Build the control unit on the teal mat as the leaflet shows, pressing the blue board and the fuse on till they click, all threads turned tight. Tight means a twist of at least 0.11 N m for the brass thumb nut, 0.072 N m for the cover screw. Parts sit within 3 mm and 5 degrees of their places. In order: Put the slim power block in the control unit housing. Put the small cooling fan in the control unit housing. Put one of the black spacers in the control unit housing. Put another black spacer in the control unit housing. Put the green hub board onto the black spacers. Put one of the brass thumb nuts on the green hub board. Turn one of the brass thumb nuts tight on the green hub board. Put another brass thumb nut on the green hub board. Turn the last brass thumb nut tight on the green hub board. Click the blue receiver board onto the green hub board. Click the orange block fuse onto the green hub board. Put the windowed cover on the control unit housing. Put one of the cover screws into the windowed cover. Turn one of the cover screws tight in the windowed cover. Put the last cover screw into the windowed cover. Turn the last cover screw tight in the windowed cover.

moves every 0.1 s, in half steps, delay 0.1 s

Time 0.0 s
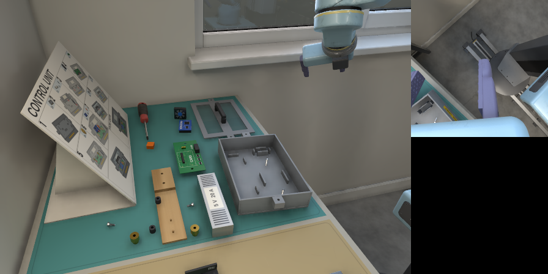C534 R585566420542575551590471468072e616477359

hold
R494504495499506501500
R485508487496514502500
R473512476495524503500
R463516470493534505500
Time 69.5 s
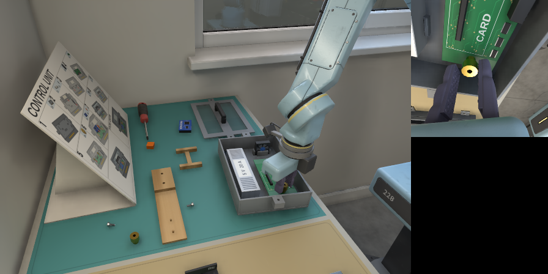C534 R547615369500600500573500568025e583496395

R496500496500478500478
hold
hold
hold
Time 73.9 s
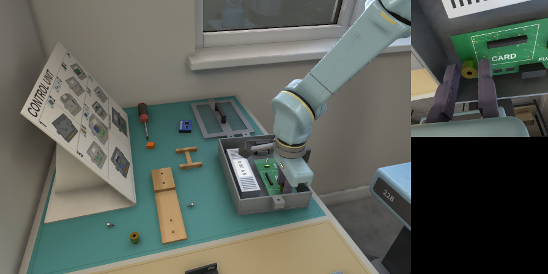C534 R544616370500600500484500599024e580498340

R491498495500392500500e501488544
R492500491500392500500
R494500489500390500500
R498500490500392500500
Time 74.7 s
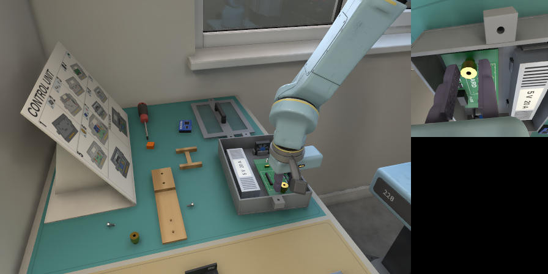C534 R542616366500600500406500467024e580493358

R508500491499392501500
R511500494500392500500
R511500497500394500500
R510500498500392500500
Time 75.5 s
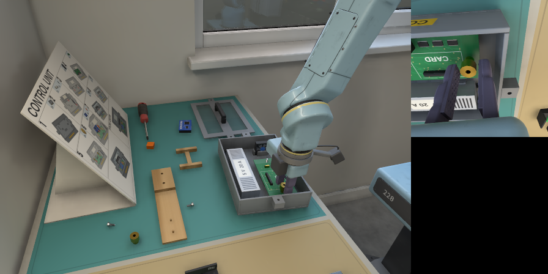C534 R546616364500600500540500408024e582492372

R506500508500390500500
R506500511499392501500
R503500511499392501500
R501500511500390500500
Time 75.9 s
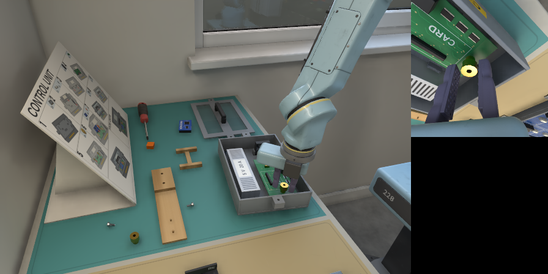C534 R547616366500600500594500466024e582493381

R499500510500392500500
R496500510499392501500
R494500510499392501500
R492498509500392500496
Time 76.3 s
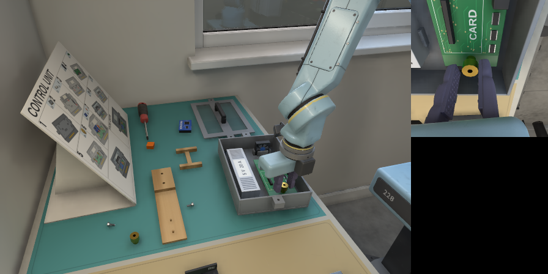C534 R547616368500600500589500546024e582495391

R493500505500424500500
R496500499500470500477
R497500495500494500500
hold
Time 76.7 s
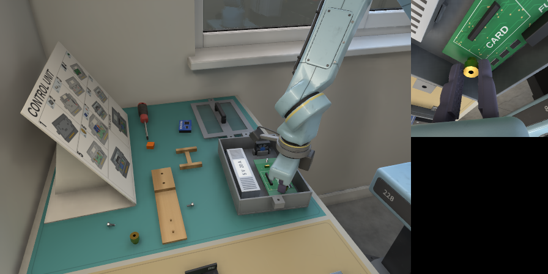C534 R546616369500600500552500585019e582498397

hold
R500500497
R501500496500532500500e500498494
R504500493500576500500
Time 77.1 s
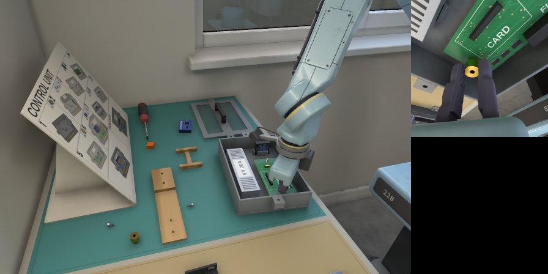C534 R546616369500600500551500586016e582498397

R505500491500604500500
R504500490500612500500
R502502489500614500500
R499502489500616500500
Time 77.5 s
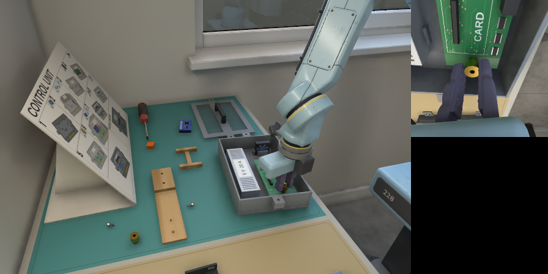C534 R547615368500600500590500544016e582495390

R498502487499618499500
R495502488500622497500
R494502489501622499500
R492502491500620500500
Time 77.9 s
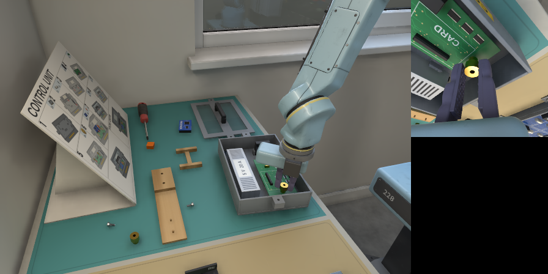C534 R547615366500600500587500451016e582493381

R491502492500620500500
R488502495500622500500
R489502498500620500500
R490502499500620500500
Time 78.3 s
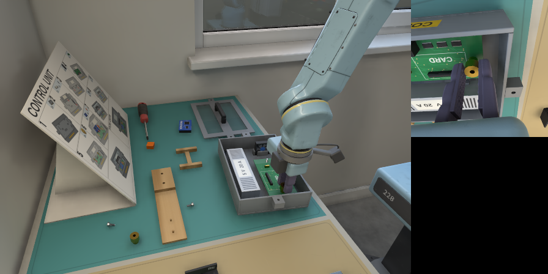C534 R546615365500600500528500404016e582492371

R489502501500620500500
R489502503501620499500
R492502506501620499500
R493502507500622500500
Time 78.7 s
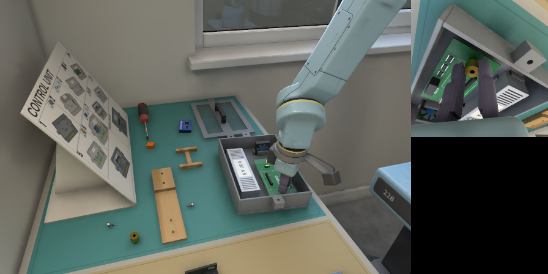C534 R544615365500600500435500424016e581492363

R495502509500622500500
R498502509501620499500e495508466
R499504510501620499500
R502502510501620499500
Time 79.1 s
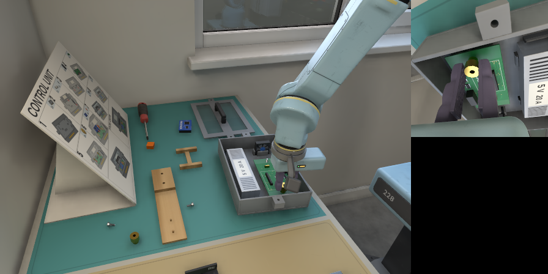C534 R543615367500600500400500503016e580493355

R503502508503620500500
R506504508503622500500
R507504507500620500500
R510504504501620501500
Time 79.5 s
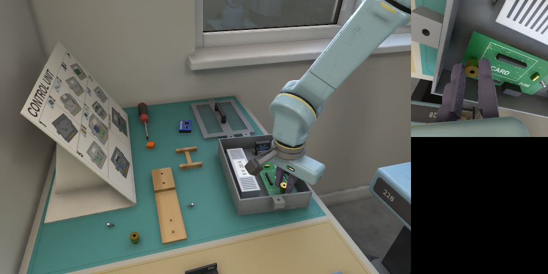C534 R543615368500600500439500579016e580496345

R509502502501598501500
R504502501500550500500
hold
R500502500500504500500
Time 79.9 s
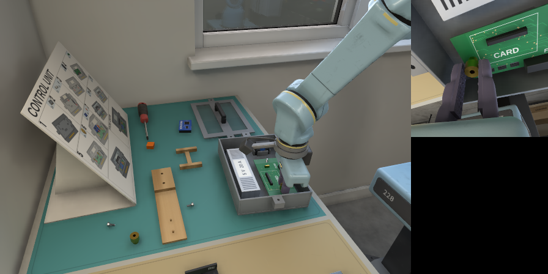C534 R545615369500600500500500600016e580498337

hold
hold
R500502503500500500510
R500502506500494500508
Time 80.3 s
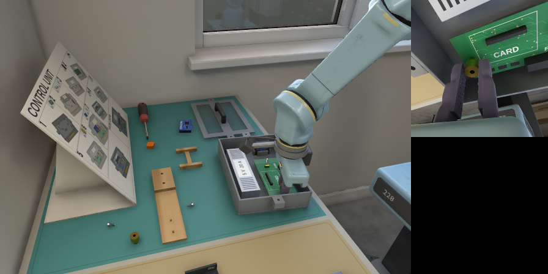C534 R545615369500600500501500600016e580498337

R496502504500456500500
R492500500500414500500
R490500496500396500500e499484550
R490500494500392500500
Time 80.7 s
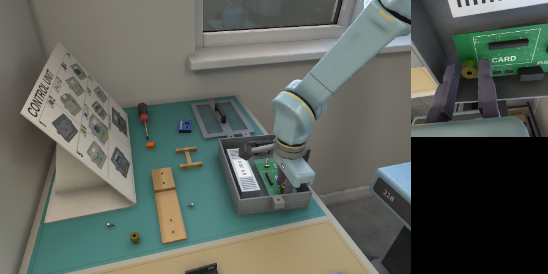C534 R544616370500600500478500598025e580497342

R491498492500392500500
R494500492500394500500
R495500490497392500500
R498500490499392499500
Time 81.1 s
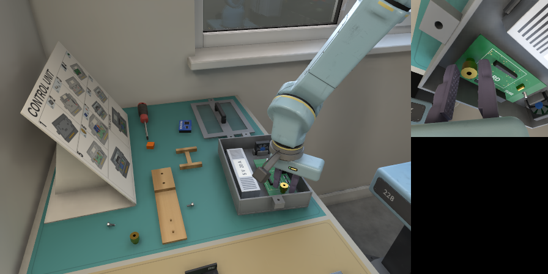C534 R542616368500600500409500541025e580495351

R501500490500394500500
R503500487500392500500
R504498490500392500500
R506498490499392501500
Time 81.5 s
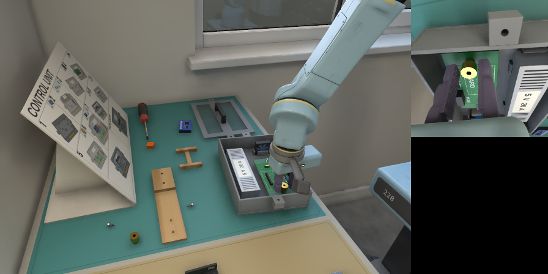C534 R542616366500600500408500461025e580493358

R509500492499392501500
R510500495500392500500
R511500497500394500500
R511500499500392500500
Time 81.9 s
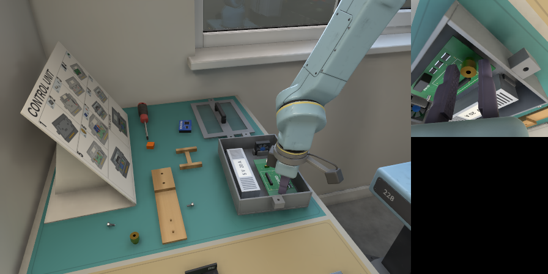C534 R543616364500600500456500410025e581492366

R510500501500392500500
R509500502500394500500
R510500506500392500500
R509500508499392501500
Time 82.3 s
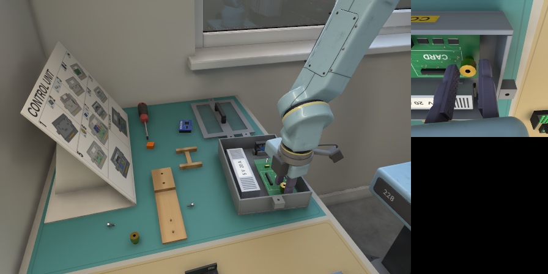C534 R546616364500600500536500407025e581492373

R506500508499390501500
R505500510500392500500
R503500511500392500500
R501500511500392500500e503512554
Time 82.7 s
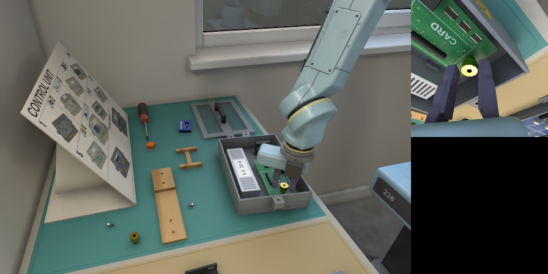C534 R547616366500600500593500463025e582493382

R498500511500394500500e503514554
R496500510499394501500e501514549
R493500507499392501500e500516545
R493500507500396500495e498518541
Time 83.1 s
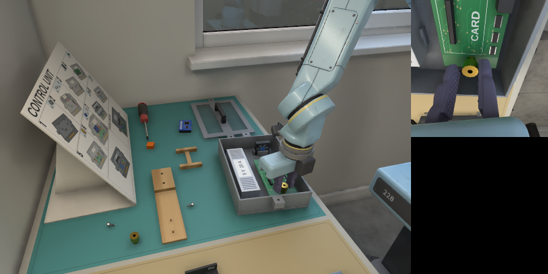C534 R547616368500600500586500551025e582496393

R493500502500438500500e499512523
R494500498500480500479
hold
hold
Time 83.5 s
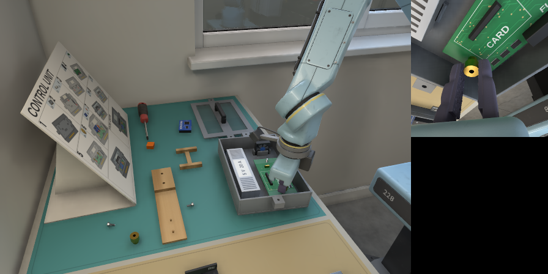C534 R546616369500600501551500586017e582498398

hold
hold
hold
R500500497499506499500
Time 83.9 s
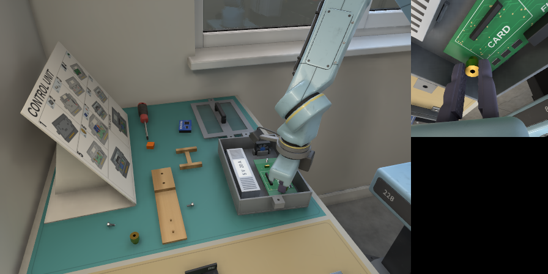C534 R546616369500600501552500586015e582498398

R503500497499544499500
R505502494500586500500
R504502493500606500500
R502502491500610500500
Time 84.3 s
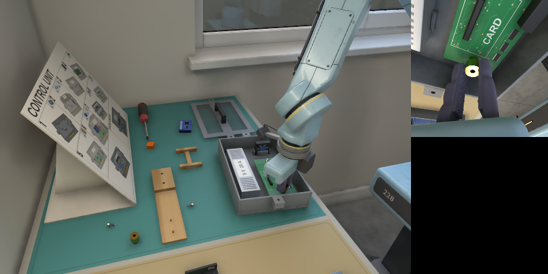C534 R546616368500600500577500564015e582497395

R501502490500614500500
R499502489501616499500
R498502490501616499500
R497502489500618500500
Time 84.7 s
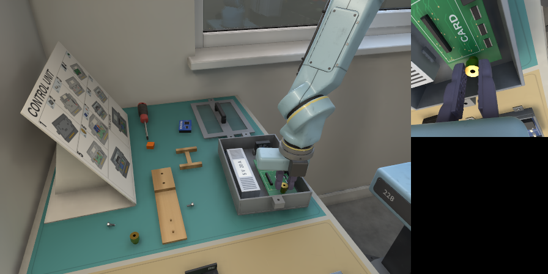C534 R547616367500600500599500486015e582494385

R494502489500620500500
R492502491499618499500
R491502492499618499500
R491502495501618499500
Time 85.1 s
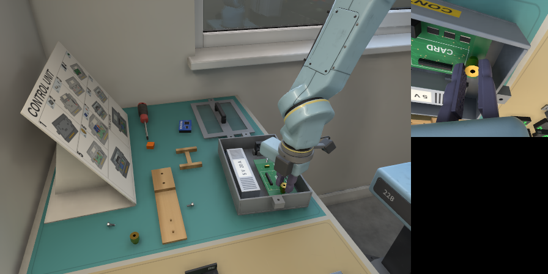C534 R546615365500600500551500414015e582492375

R490504496501616499500
R490504499500620500500
R490504502500618500500
R492504503500618500500
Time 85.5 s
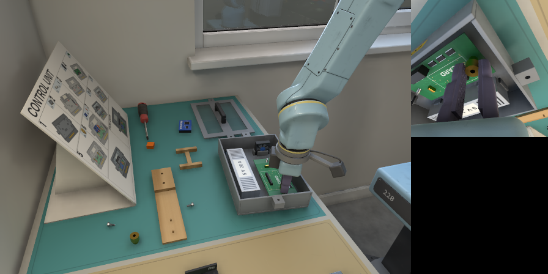C534 R544615365500600500466500406015e581492366

R493504505500616500500
R495504506500618500500
R496504507500618500500e495506469
R498504509500620500500
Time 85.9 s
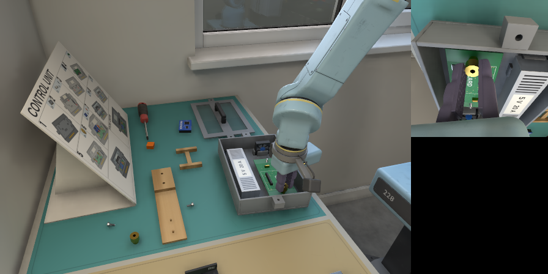C534 R543615366500600500406500466015e581493358

R500504508501618499500
R500504508501618499500
R503504508500620500500
R505504507500618500500
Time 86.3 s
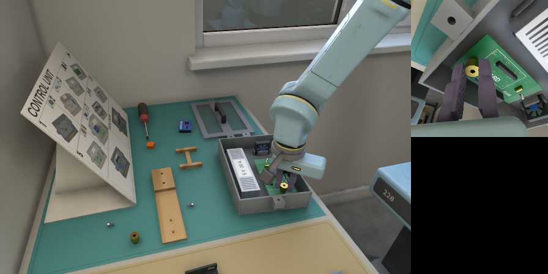C534 R543615368500600500415500552015e580495350

R506504505500618500500
R507504504501618499500e497516452
R506504502501584499500
R503504500500536500500
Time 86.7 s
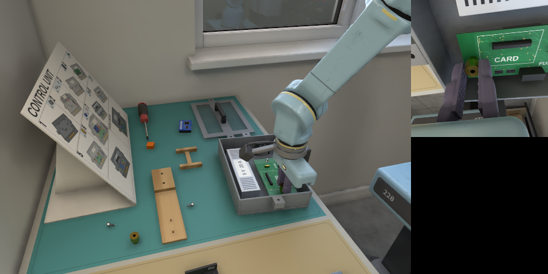C534 R544615369500600500486500599015e580497340

hold
hold
R500504503500500500510
R499504507500492500509
